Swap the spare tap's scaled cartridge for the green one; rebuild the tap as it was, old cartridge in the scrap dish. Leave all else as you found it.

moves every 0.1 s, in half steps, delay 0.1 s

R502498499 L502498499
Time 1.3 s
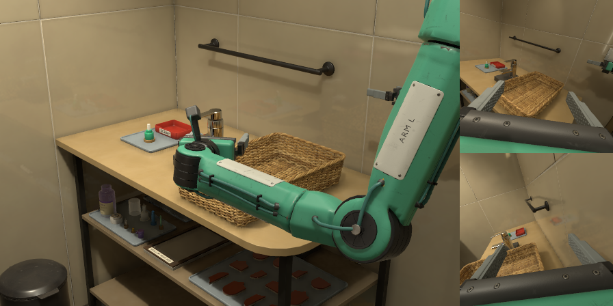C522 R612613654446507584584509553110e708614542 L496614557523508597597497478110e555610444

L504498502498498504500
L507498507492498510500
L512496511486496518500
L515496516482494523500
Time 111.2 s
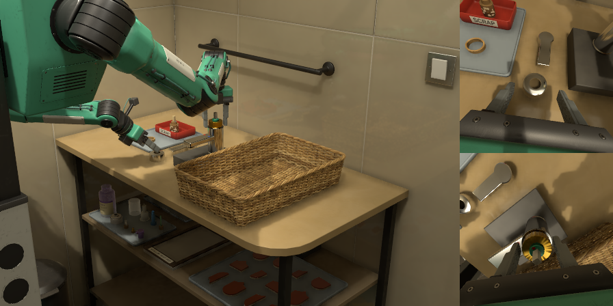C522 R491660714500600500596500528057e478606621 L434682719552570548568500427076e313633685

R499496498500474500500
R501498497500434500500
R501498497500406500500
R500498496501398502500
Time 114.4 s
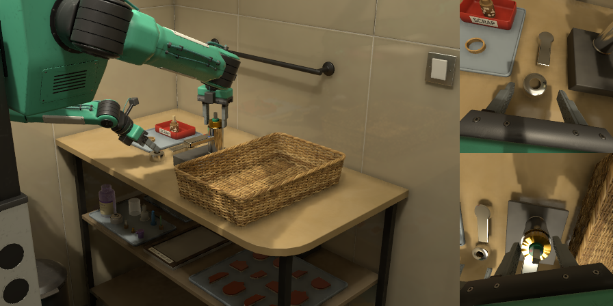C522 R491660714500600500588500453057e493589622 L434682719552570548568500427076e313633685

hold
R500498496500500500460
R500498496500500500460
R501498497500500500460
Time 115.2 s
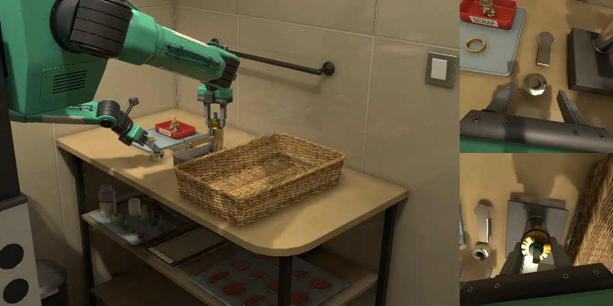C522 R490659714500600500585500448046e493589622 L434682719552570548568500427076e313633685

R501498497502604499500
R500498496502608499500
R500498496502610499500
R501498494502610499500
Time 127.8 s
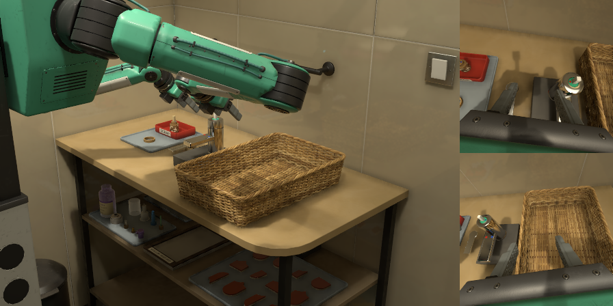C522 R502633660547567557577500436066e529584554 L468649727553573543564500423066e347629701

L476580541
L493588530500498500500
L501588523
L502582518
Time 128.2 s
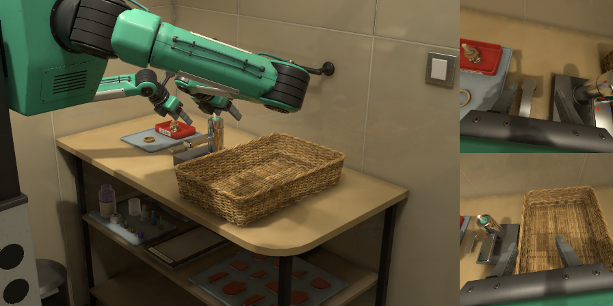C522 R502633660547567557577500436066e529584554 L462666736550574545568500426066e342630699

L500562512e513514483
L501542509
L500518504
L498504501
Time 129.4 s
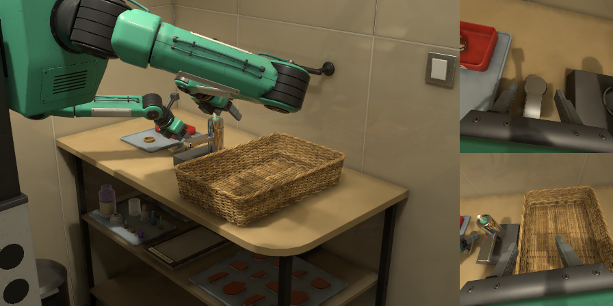C522 R502633660547567557577500436066e529584554 L466688743549574546569500427066e349633695

L511522514
L506510506
hold
hold
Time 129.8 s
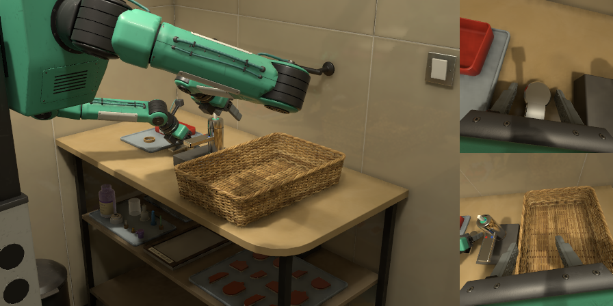C522 R502633660547567557577500436066e529584554 L468692745549574546568500427066e352633695

L497498499500500500460
L497498499500500500460
L499498498500500500460
L499498498500500500460
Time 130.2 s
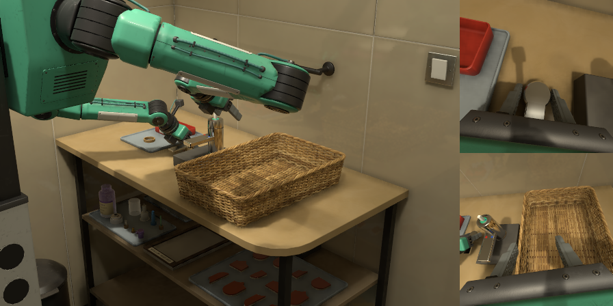C522 R502633660547567557577500436066e529584554 L468692745549574546568500427043e352633695

L499494498500500500490
L499474498502500499490
L499452498502500499490
L499446498
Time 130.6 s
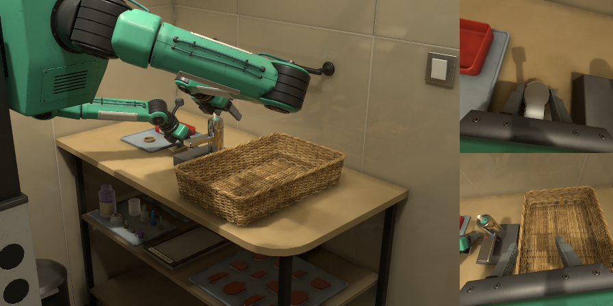C522 R502633660547567557577500436066e529584554 L468690745549574546569500427043e352633696

L497452499e498494508
L499472498
L499488498
hold
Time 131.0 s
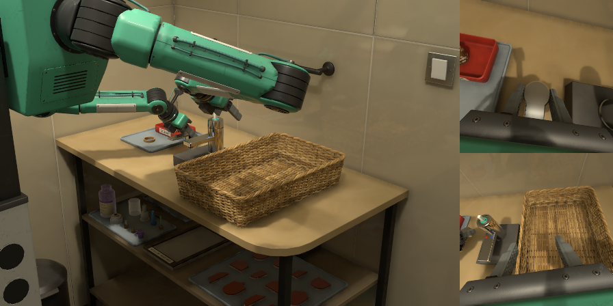C522 R502633660547567557577500436066e529584554 L468681745549574546569500427043e350632698

hold
L503474493
L506448487
L510422482
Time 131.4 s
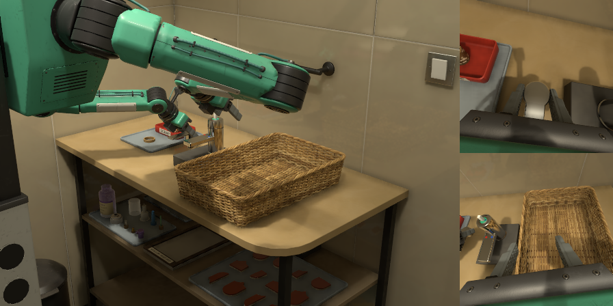C522 R502633660547567557577500436066e529584554 L468678745549574546569500427043e350631699

L513406480
L514400477e520486516
L516400476498502501500e526486515
L522406467
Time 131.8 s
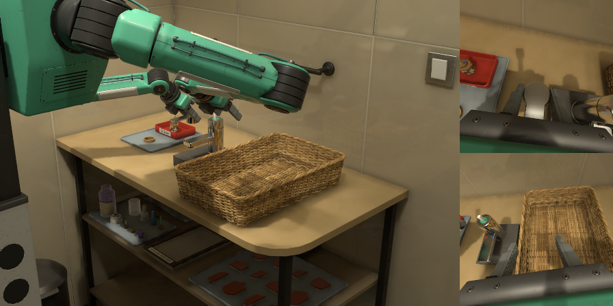C522 R502633660547567557577500436066e529584554 L471660741549574546569500427043e352628702

L532416456
L545442441
L556470427
L560488422e569512466
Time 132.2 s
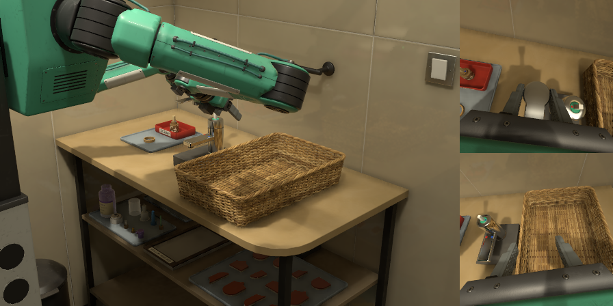C522 R502633660547567557577500436066e529584554 L480643730549575545568500427043e365626702

L556498427e564512462
L540508447
L522512467
L509508485
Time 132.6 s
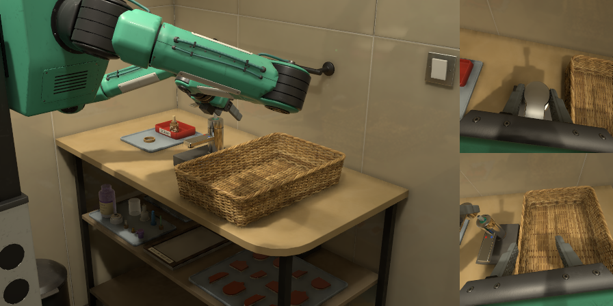C522 R502633660547567557577500436066e529584554 L490643717549575545568500427043e373628696

hold
hold
hold
L497508502
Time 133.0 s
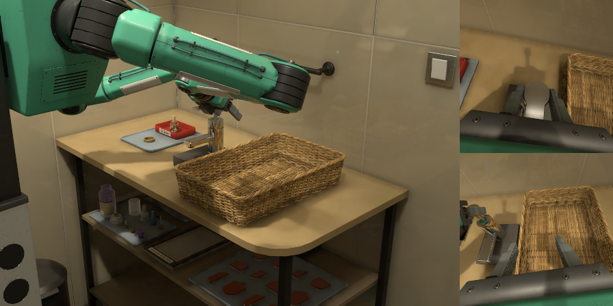C522 R502633660547567557577500436066e529584554 L492644715549574545568500427043e375629695

L495516503
L495518503
L497514499
L497508499
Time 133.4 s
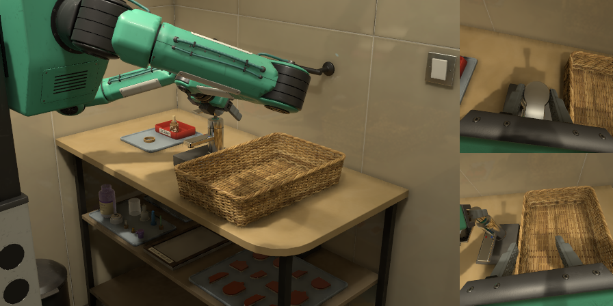C522 R502633660547567557577500436066e529584554 L492648716549574545568499427043e374629695

hold
hold
L497506499
L497514499
L497518499
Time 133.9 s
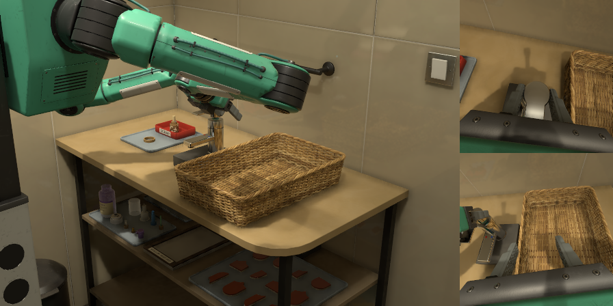C522 R502633660547567557577500436066e529584554 L492650716549575545568500427043e373630694

L497514499
L497512499
hold
hold
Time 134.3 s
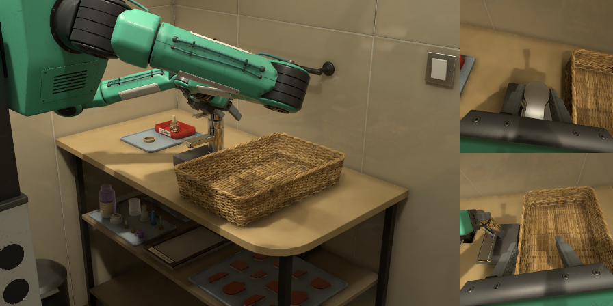C522 R502633660547567557577500436066e529584554 L492651716550574546568499427043e373630694

L497506499
L497500499499500503537
hold
hold
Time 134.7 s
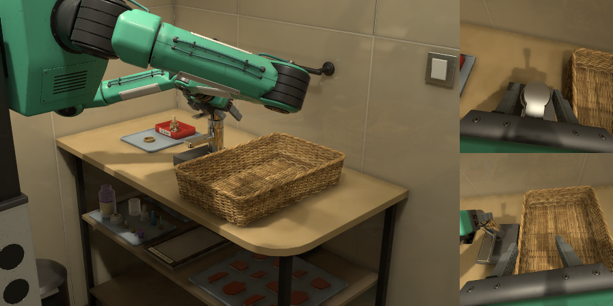C522 R502633660547567557577500436066e529584554 L492651716549574545568500427069e373630694

hold
L494492499
L487478491
L480460484
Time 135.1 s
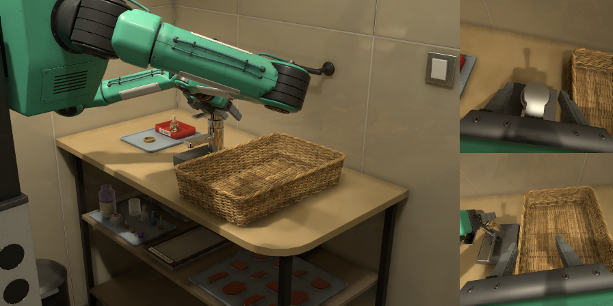C522 R502633660547567557577500436066e529584554 L491650716549575545568500427080e373630694

L465446477502502499500e483502503
L446438475
L428446479502504496500
L417456488504506495500
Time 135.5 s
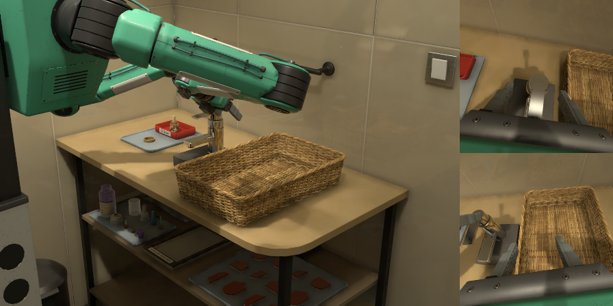C522 R502633660547567557577500436066e529584554 L480637711551573546567500426080e365630697

L409466494504506495500
L410468495504506495500e414500514
L414470495506506494500e415498511
L420474493504504495500e419492511
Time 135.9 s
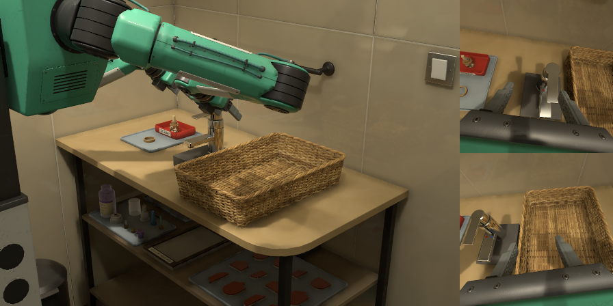C522 R502633660547567557577500436066e529584554 L461630710556569546563500423080e346630700

L439480496502504496500e437490509
L458486498
L477494498502502499500
hold
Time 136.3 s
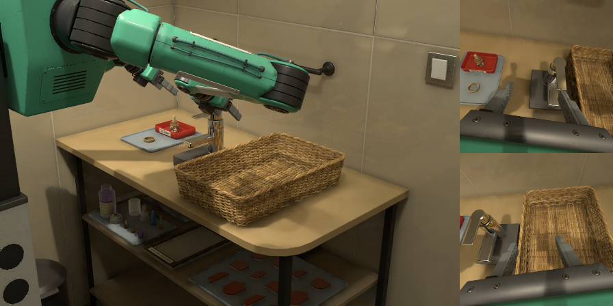C522 R502633660547567557577500436066e529584554 L452627709558567546562500421080e337628701

hold
hold
L499498498
hold
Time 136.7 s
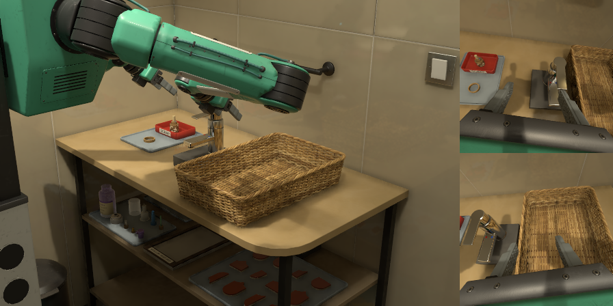C522 R502633660547567557577500436066e529584554 L452627709559567546562500421080e336628701

hold
hold
hold
hold
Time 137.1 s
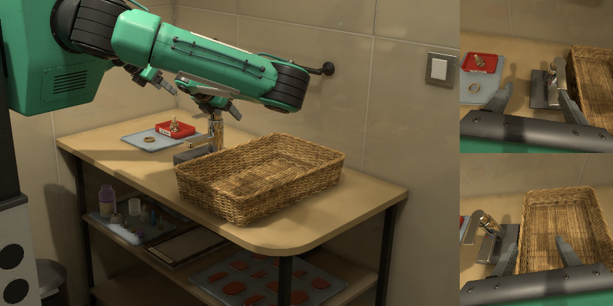C522 R502633660547567557577500436066e529584554 L452627709559567546562500421080e336628701

done
